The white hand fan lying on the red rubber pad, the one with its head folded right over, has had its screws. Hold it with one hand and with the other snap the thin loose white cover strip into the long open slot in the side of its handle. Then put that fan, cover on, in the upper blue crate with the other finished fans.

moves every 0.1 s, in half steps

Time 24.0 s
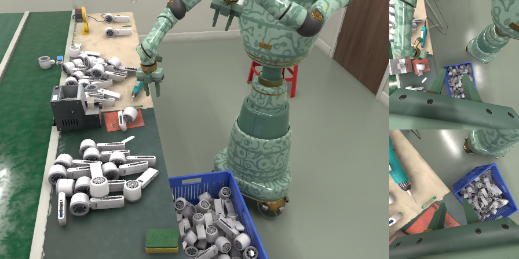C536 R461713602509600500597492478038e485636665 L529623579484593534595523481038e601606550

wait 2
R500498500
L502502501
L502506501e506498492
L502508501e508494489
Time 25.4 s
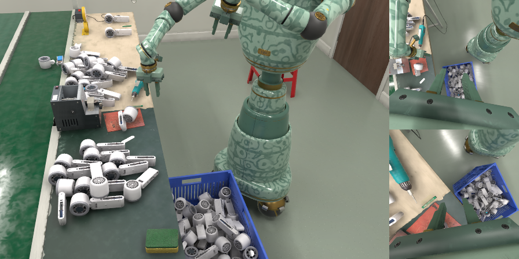C536 R461713601508600500597492477038e482640668 L529632579484593534595523481038e603607545

R502498501e487516507 L502528501e504518488
Re486518509 L500528500e501520489
Re486520509 L500530500e502522488
Re486520506 L502534501e502524488
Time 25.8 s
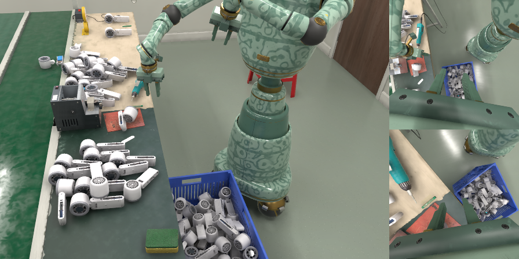C536 R461713602508600500597492477038e479644670 L529638579484593534595523481038e603611543

Re486520506 L502534501e502526488
R500498500e486522506 L502536501e500528487
Re484524505 L500538500e500528487
R500498500e483522507 L500538500e498530486
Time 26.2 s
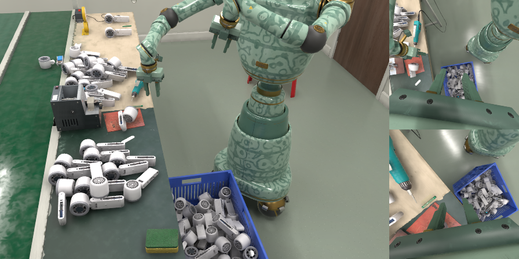C536 R461712602508600500597492478038e476649671 L529646579484593534595524481038e604617540

Re484522505 L500540500e498532486
Re484522505 L502542501e498534486
R502498501e484522505 L502542501e498534486
Re485522503 L500544500e498534486
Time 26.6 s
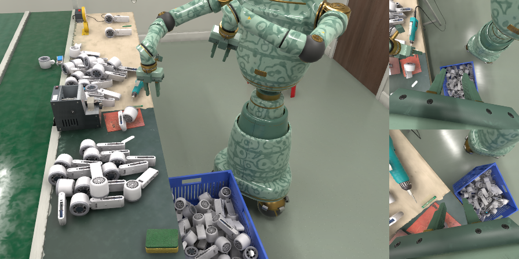C536 R461712601508600500597492477038e472654673 L529656579484593534595523481038e603625537

Re485522503 L500544500e498534486
Re484522501 L502544501e498536486
Re484522501 L502546501e497538485
Re484522501 L500544500e497536485
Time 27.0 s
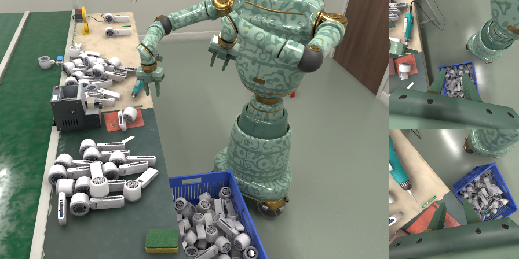C536 R461712602508600500597492477038e469659673 L529666579484593534595524481038e603632534

Re484522501 L500542500e497536485
Re485522499 L502542501e497536485
Re485520499 L502542501503500499500e497536485
Re485520499 L502540501e495534484
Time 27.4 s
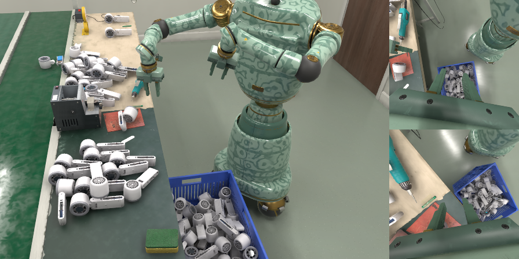C536 R461712602508600500597492478038e466663674 L529675579484592535595524482038e602640531

Re485522499 L500542500500500500500e495534484
R503500499e486524497 L500542500e492536485
Re486522497 L502542501e492536485
Re486522497 L502540501e493534483
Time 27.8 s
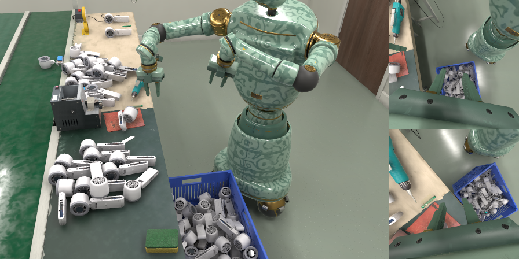C536 R462712601508600500597492478038e462668673 L529685579484592534595524481038e600648527

Re486522497 L502542501e493536483
Re487524495 L500544500e493536483
Re488522496 L500544500e492536485
Re488520496 L502538501e492532485
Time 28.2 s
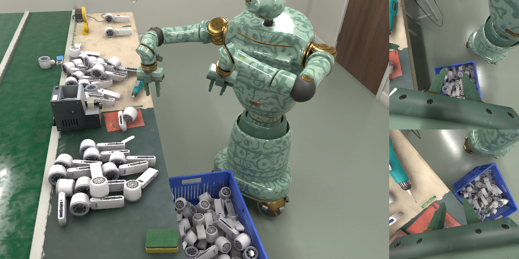C536 R462712601508600500597492478038e460673672 L529694579484592535595524482038e599656523

Re489522494 L502536501e492530485
Re489522494 L502538501e492532485
Re489520494 L502538501e492530485
Re489522494 L501536503e490530485
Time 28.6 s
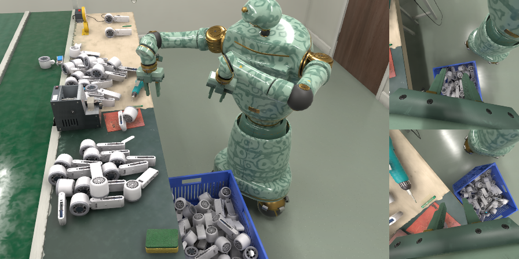C536 R462712601508600500597492478038e457677671 L529702579484592535595524482038e597662520

Re490522493 L502534501e490530485
Re490522493 L502534501e490528485
R502500501e490522493 L502532501e490526485
Re490524493 L501530503e490526485
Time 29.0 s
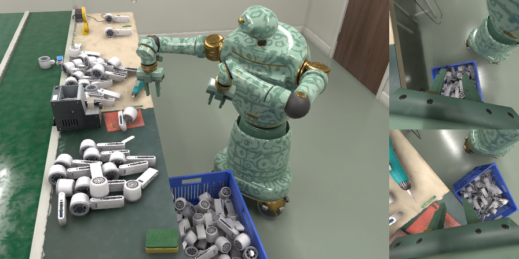C536 R462712602508600500597492478038e455682670 L529710579484592534595524482038e595668517

R500500500e491520491 L500528500e490524488
Re493516492 L502526501e492520489
R502500501e494514495 L502524501e494516490
Re494514495 L502522501e493514492
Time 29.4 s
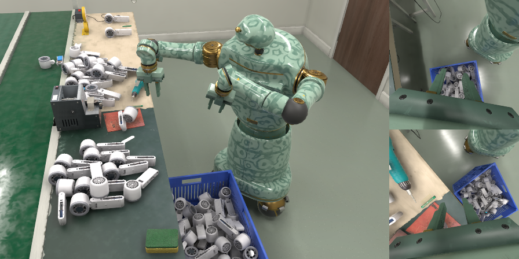C536 R462712601508600500597492478038e453686668 L529715579484592534595524482038e593673514

Re495508497 L502520501e495514493
Re497498501 L502518501e494512495
R502500501 L502516501e496508495
Re500492504 L500514500e498506495
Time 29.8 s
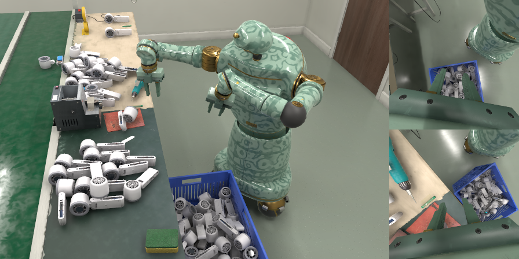C536 R462712602508600500597492478038e452686668 L529719579484592534595524481038e592675513

R500502500 L499512502e497504496
Re500492504 L501508503e498500499
L502506501e497498501
L502504501e500496500
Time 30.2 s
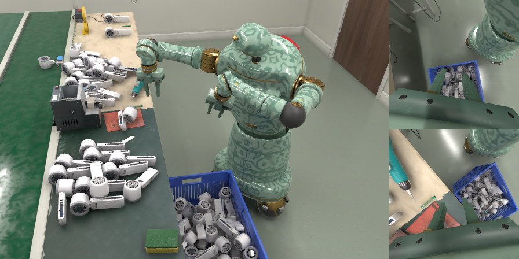C536 R462713601508600500597492478038e453685669 L529722579484592534595524481038e592675513

hold
hold
hold
R482496482499494497500 L489500499505494503500
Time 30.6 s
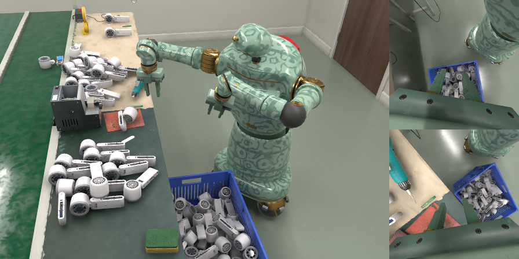C536 R462713602508600500597492478038e452685669 L529722579484592535595524481038e592674513

R464492461500488496500e491490461 L478500495512488504500
R449494442500480496500e489484447 L468500492516484504500
R440496433498476495500e491478439 L461500493517482507500
R435502430498476495500e493480431 L457500491519482508500
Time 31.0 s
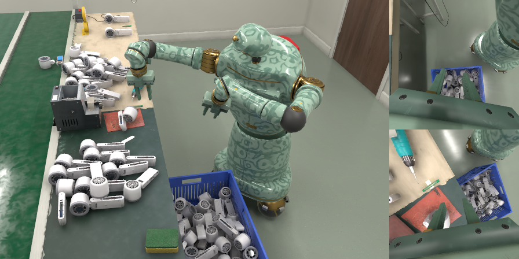C536 R451712590512599502599488491038e450682657 L522722578477588542596528495038e592679511

R435506430497476496500e496488426 L457498491521480507500
R437510431499476497500 L459498492521480507500
R440512433499476497500 L461498493519482507500
R444512439497480496500e509498419 L465500493517484507500
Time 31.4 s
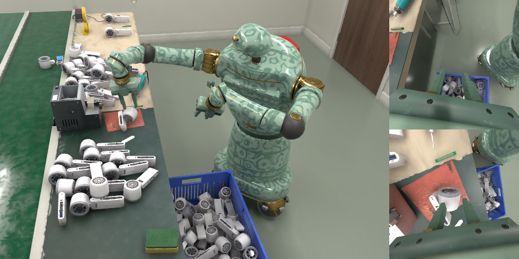C536 R438713575516599504598484508038e450680639 L513722576466580550594532513038e593687510

R453510448497482496500e512496425 L471498494513486505500
R462504460498486499500 L478498495512488504500
R473504470500490500500 L484498496510492503500
R484502483499494502500 L492498498
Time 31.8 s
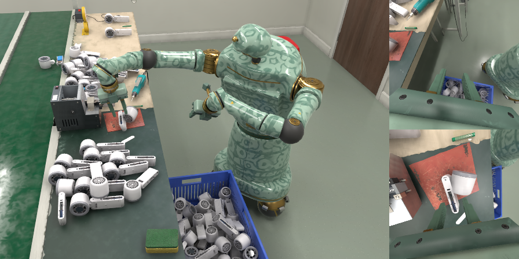C536 R429715566519598505596481518038e453679625 L508722575460574554592533524038e593691510

hold
hold
hold
hold
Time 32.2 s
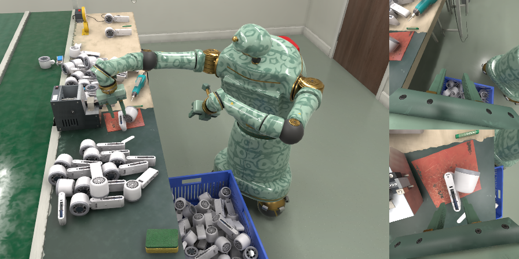C536 R429715565518598505596482520038e454680624 L508722574459573554591533524038e593691510

hold
R501498503
hold
L501498503
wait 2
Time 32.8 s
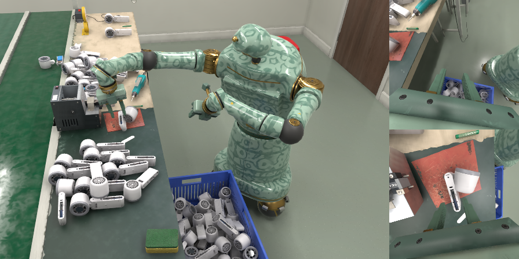C536 R428715565518598505596482520038e453680624 L508722575460573554591533524038e592691510

hold
R502502501501498489500
R504508500504498479500
R509524500505498482500
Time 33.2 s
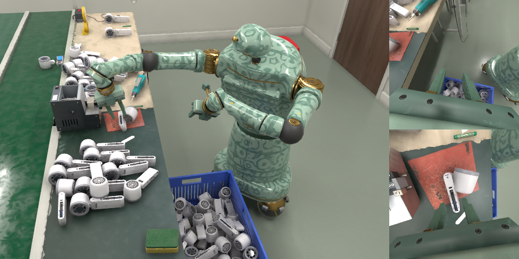C536 R429717565527596507594473520038e455679620 L508722575460573554591533524038e592691510

R512534502503498490500
R512534504501500494500
R510524503499500497500
R506512501
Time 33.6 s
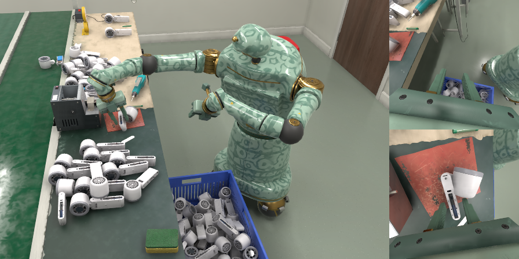C536 R431724565530595508593469521038e454683621 L508722575460573554591533524038e592691510

hold
hold
R499498502500500500462
hold
R502498501
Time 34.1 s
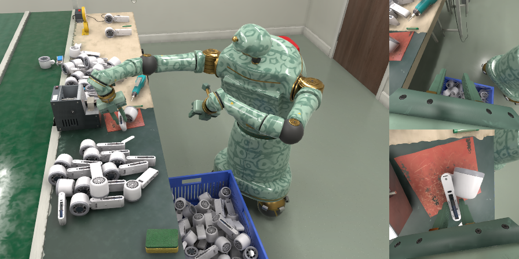C536 R431724566530595508593469521019e454684621 L508722575460573554591533524038e592691510

hold
hold
hold
R502490501498496508500 L486496497507492504500
R504480500493492517500 L468494492515484506500
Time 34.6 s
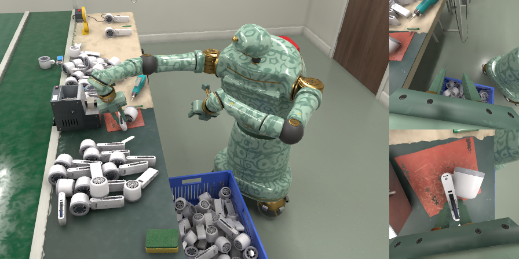C536 R431723566528596508593471522019e453684622 L506722574458572555591533527038e592692510

R508470502491490525500 L456492488521480507500
R510464503491486527500 L450490487526476507500
R513464500491480527500 L447490486526474507500
R516468499492476523500 L447490486525476509500
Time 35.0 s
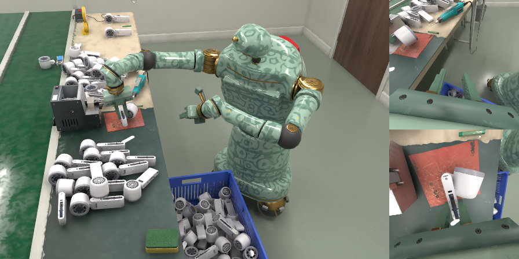C536 R433717566508600502594492533019e451682630 L496720571445560558583530547038e591698511

R520478501494470515500 L448490487525476509500
R523488503496464507500 L448490484525474509500
R524494501499462502500 L448490484527474509500
R524496501500462500500 L447490486527474509500
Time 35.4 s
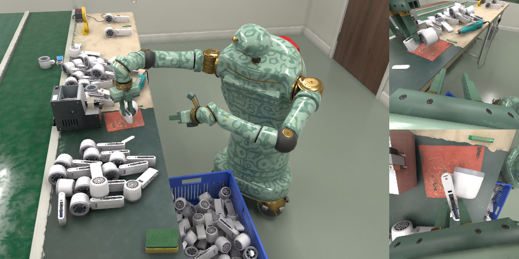C536 R437714566500600500583500556019e451683633 L484719568431545557571524566038e589705513

R525496500501464498500 L448490484525474509500
R526496502501464498500e501496503 L448490484525476509500
R526496502500462500500e500496504 L448490484525476509500
R524496501500462500500e500500504 L450490483525474509500
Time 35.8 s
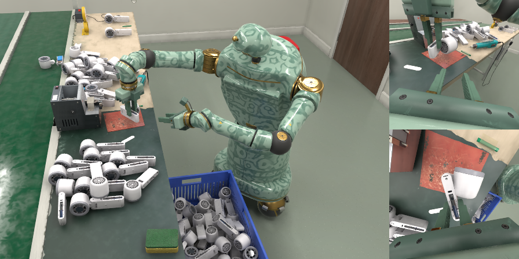C536 R443713566500600500564500577019e451683634 L472717564419531551556514582038e586709517

R522498500500466500500e500498504 L455492483523476508500
R521498499500470500500e501490503 L460492486521480507500
R517496502500476500500e501494503 L467492490517484507500
R512496502500482500500 L475494491512488504500
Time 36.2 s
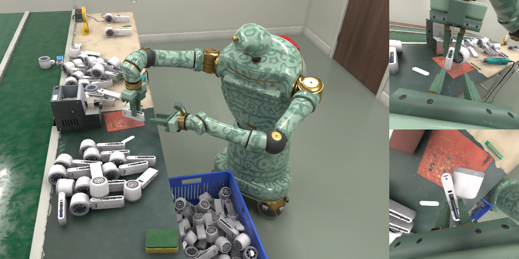C536 R447713566500600500545500589019e451682634 L464716561411519542543502590038e582712520

R508498502 L487498495505492503500
L496498498
R502496501500500500500
L502498501500500500500
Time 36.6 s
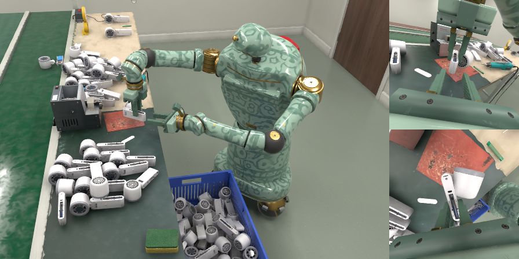C536 R448714566501600500541499591019e451682634 L462715560410517539540501592038e581712521

L497498501
L477504509499502497500
L456510515497502496500
L444512520
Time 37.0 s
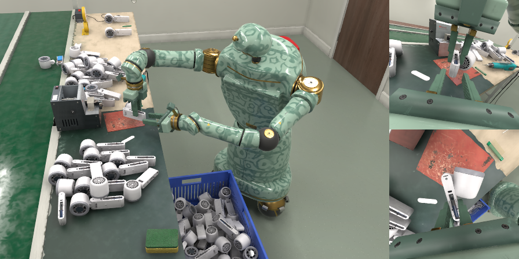C536 R448714566501600500541499591019e451682634 L455717562410519540541500591038e577712525

L446510521
L456508520
L468506515
L483502507
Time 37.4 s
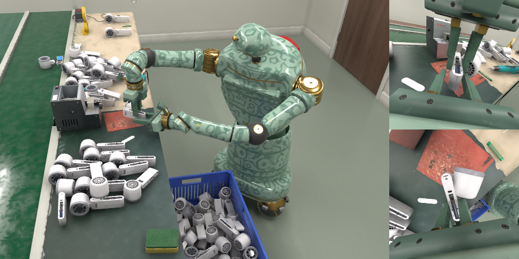C536 R448713566501600500541499591019e451682634 L446719565410519540541500591038e568714536

hold
L502498501
L502498501498500499462
hold
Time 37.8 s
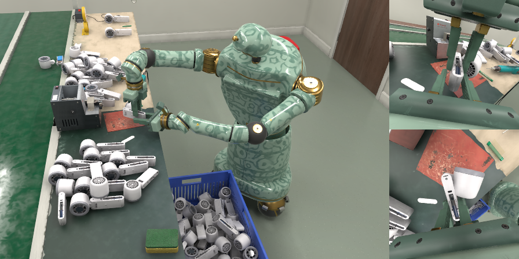C536 R448713566501600500541499591019e451682634 L446719565410520540541501591020e567714537

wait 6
L501496498
hold
hold
hold
R501500503500500500540
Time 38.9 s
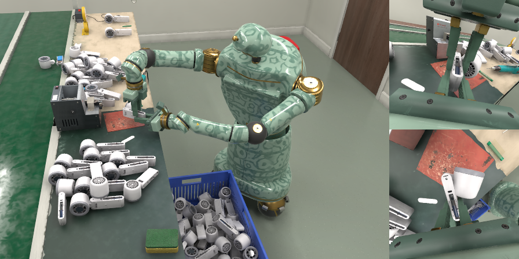C536 R448713566501600500541500591019e451682634 L446719565410520540541501591019e567713537

R501500503500500500540
R501498503502500501534
hold
hold
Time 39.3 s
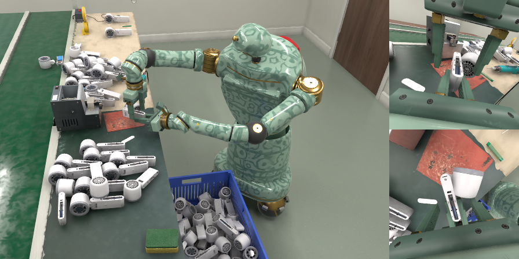C536 R448713566500600501541499591070e451682634 L446719565410520540541501591019e567713537

hold
R496498503
R487498507
R481498510
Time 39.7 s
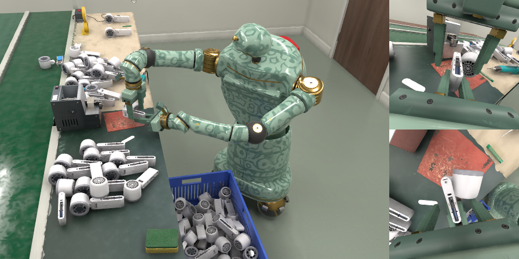C536 R446713566500600501541499591070e451682635 L446719565410520539540501592019e567713537

R481496510
R487482507
R496456503e505464503
R505442496499492502500e508452493
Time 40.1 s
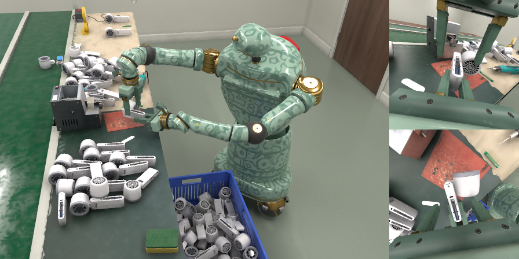C536 R443710568501600501541499591070e451679635 L446719565410520539540501591019e567713537

R505446487499480502500e511456483
R500464482500470500475e510470476
R499482481500466500500e508482480
R497496480500464500467e506498480
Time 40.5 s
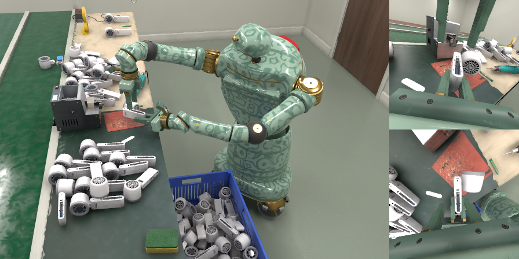C536 R443702563500600501520499598033e453672631 L446719565410520540541501591019e567713536

R497498480500464500500e505502478
R497498480500464500500e507496479
R495498479500464500500e508496477
R495498479497464501500
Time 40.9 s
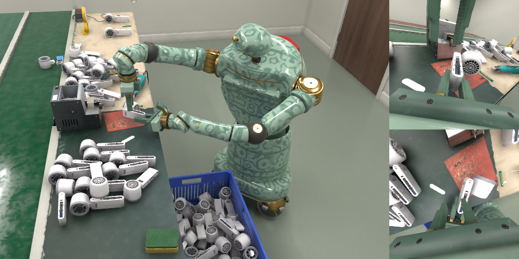C536 R442701559500600501492499600032e455671626 L446719565410520540541501591019e567713536

R497500480497464501500
R497500480500464500500e508498477
R497498480500464500500
R497496480499464502500
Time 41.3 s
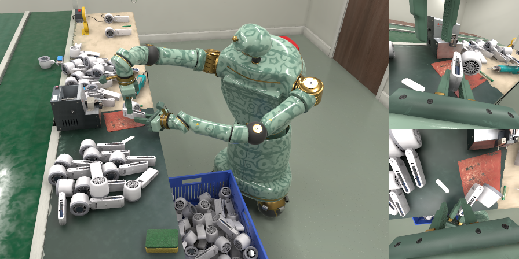C536 R441702554500600501465499594032e456672621 L446719565410520540541501591019e567713536

R496500482499464502500
R496514478500464500500
R495538475500466500500
R496558473499468502500
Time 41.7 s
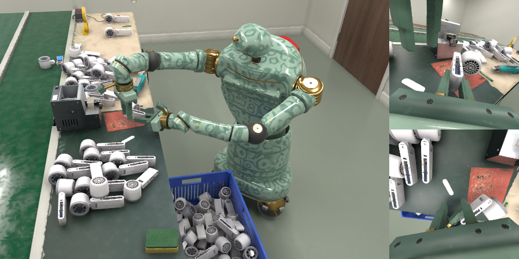C536 R440707549500600501442499581032e457676615 L446719565410520540541501591019e567713536

R496568473499470502500
R497562476500476500500
R498550483500482500500
R499532488497488501500
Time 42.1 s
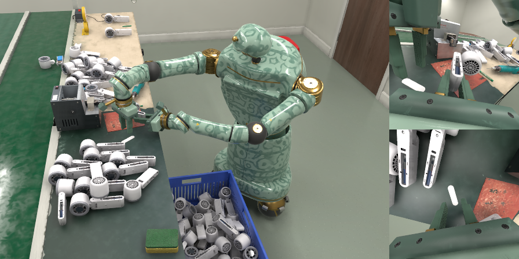C536 R439720544500600501429499571032e458686611 L446719565410520540541501591019e567713536

R500512496497494501500
hold
hold
hold
hold
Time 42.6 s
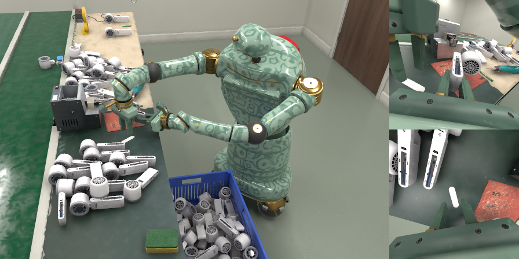C536 R439721544500600500428500569032e458688610 L446719565410520540541501591019e567713536

R501520503500500500497
R501540503
R499542502500498500500
R499532502500498500500
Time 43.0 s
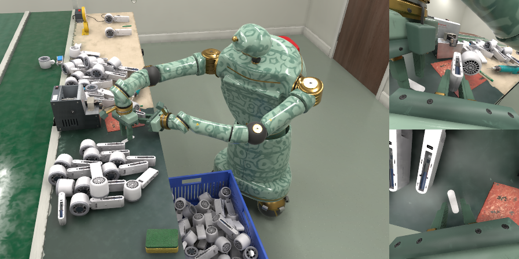C536 R439728544500600500428500569029e458692611 L446719565410520540541501591019e567713536

R501522503
R501516503
R502506501
hold
hold
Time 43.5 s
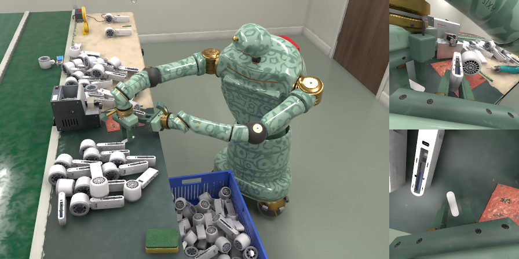C536 R439731544500600500427500569029e458695612 L446719565410520540541501591019e567713536

R502504501500500500497
hold
R502504501502500501497
hold
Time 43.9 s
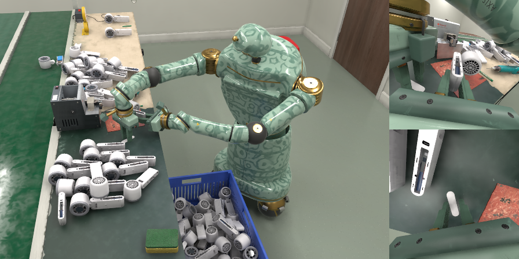C536 R439731544500600500427499569023e458694612 L446719565410520540541501591019e567713536

R502504501500500500497
hold
R501504503500500500497
hold
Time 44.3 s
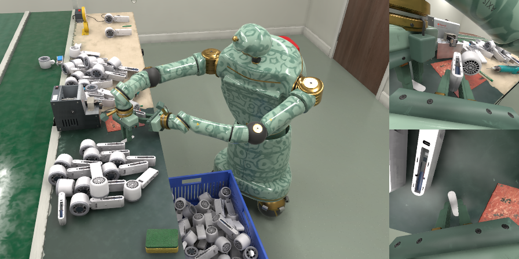C536 R439731544500600500427500569018e458695612 L446719565410520540541501591019e567713536

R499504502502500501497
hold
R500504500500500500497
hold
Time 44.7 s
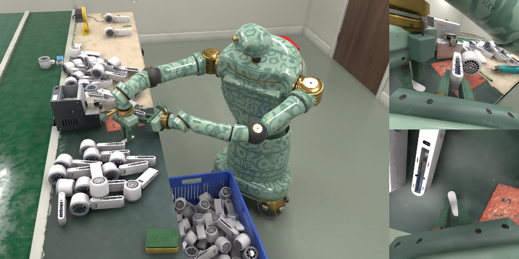C536 R439731544500600500427500569016e458695612 L446719565410520540541501591019e567713536

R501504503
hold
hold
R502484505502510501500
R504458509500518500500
